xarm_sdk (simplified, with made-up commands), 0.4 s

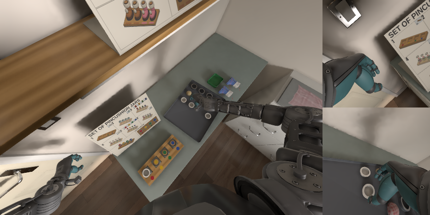R 463 -382 69, 0 0 -100, 100 -6 0, 59, tips 15 10 124, 24 84 125, 6 84 125, -10 40 66. L 296 429 209, 0 2 -100, -96 -28 -1, 29, tips 15 -25 124, 24 -69 125, 6 -69 126, -10 -40 66. Base. Head -19 69. Camera 213 -18 872, 34 -12 -93, -33 -94 0
right.set_servo_cartesian([463.0, -381.7, 68.7, 179.8, 0.1, 86.3])
right.set_gripper_position(527)
right.move_thumb(15.1, 9.6, 124.4)
right.move_index(23.6, 83.9, 125.4)
right.move_middle(6.5, 84.1, 125.4)
right.move_ring(-10.0, 39.9, 65.6)
left.set_servo_cartesian([295.9, 428.6, 208.7, -179.5, 1.1, -73.8])
left.set_gripper_position(256)
left.move_thumb(14.7, -25.0, 124.3)
left.move_index(23.6, -68.8, 125.2)
left.move_middle(6.3, -69.2, 125.7)
left.move_ring(-10.2, -40.4, 65.7)
base.move(0.0, 0.0, 0.0)
head.move(-19.2, 68.7)

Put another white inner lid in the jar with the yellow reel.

right.set_servo_cartesian([464.1, -382.1, 60.9, 179.6, 0.2, 86.2])
right.set_gripper_position(529)
right.move_thumb(15.2, 9.6, 124.4)
right.move_index(23.6, 83.8, 125.4)
right.move_middle(6.4, 83.5, 125.4)
right.move_ring(-10.0, 39.9, 65.7)
left.set_servo_cartesian([295.9, 428.5, 208.8, -179.5, 1.0, -73.8])
left.set_gripper_position(260)
left.move_thumb(14.6, -24.8, 124.4)
left.move_index(23.4, -69.2, 125.9)
left.move_middle(6.3, -69.4, 125.8)
left.move_ring(-10.2, -40.4, 65.8)
base.move(0.1, -0.1, 0.0)
head.move(-19.1, 68.7)
